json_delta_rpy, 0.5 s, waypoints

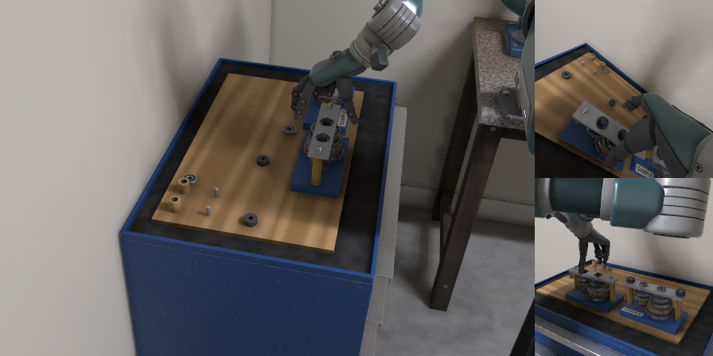R 422 -123 138, -1 2 -100, 100 2 -1, 96, tips 15 -9 124, 23 102 125, 6 103 126, -10 40 66, -21 39 60. Base. Camera 334 950 831, 14 -77 -62, -98 -21 3

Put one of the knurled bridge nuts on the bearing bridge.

{"arm": {"position": {"x": 27.5, "y": 54.1, "z": 8.3}, "rotation": {"roll": -0.7, "pitch": -0.2, "yaw": 10.3}, "grip": 0.64, "thumb": {"thumb_x": 0.2, "thumb_y": 16.2, "thumb_z": 0.7}, "index": {"index_x": 0.0, "index_y": -21.5, "index_z": 0.4}, "middle": {"middle_x": 0.0, "middle_y": -23.0, "middle_z": 0.0}, "ring": {"ring_x": 0.0, "ring_y": -0.1, "ring_z": -0.2}, "little": {"little_x": 0.2, "little_y": 0.0, "little_z": 0.1}}, "base": {"forward": 0.0, "left": -0.1, "turn_left": 0.0}}
